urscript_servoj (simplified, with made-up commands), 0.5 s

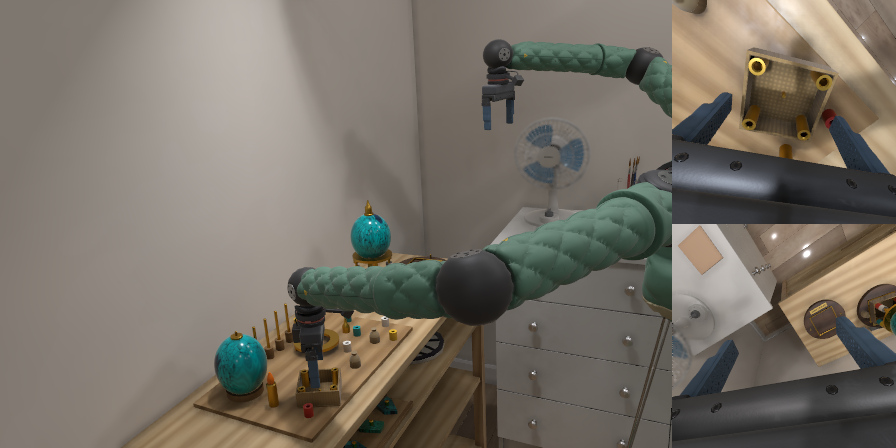R joints 118 40 -95 102 -66 98 -118, 726 -142 1329, 0 0 -100, 0 100 0, 110. L joints 108 86 -123 95 90 -74 55, 636 744 904, 0 0 -100, -72 69 0, 110. Torso joints 700. Base. Camera -372 1497 1644, 73 -62 -30, -67 -74 -9
right: servoj([2.0651, 0.7061, -1.6611, 1.7771, -1.1594, 1.7165, -2.0569])
right: rq_move(0)
left: servoj([1.8868, 1.4940, -2.1548, 1.6564, 1.5693, -1.2913, 0.9594])
left: rq_move(0)
set_torso([0.700])
set_base([0.000, 0.000, 0.0000])

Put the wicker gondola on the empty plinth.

right: servoj([2.0647, 0.7055, -1.6613, 1.7760, -1.1596, 1.7166, -2.0575])
left: servoj([1.8384, 1.4753, -2.1651, 1.6374, 1.5731, -1.2335, 0.9492])
set_base([0.000, 0.000, -0.0006])
